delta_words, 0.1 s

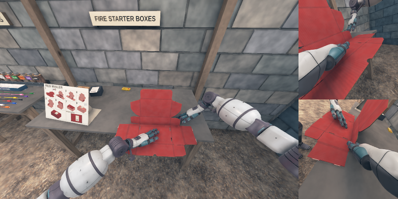R 348 654 514, 14 97 -17, -96 18 22, 35, tips 72 128 92, 37 178 119, 6 189 126. L -3 712 351, 40 92 1, -57 26 -78, 35, tips 72 -128 92, 38 -178 120, 7 -189 126. Base. Camera 1455, 0 62 79, 100 0 0

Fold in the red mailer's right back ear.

R right 1 up 1 near 28 tipnear 1 cw 1 open 1t500499500i500499500m500499500 L left 1 down 14 near 3 tipnear 5 tipleft 3 close 15t501500500i500500500m493523520 B500500500
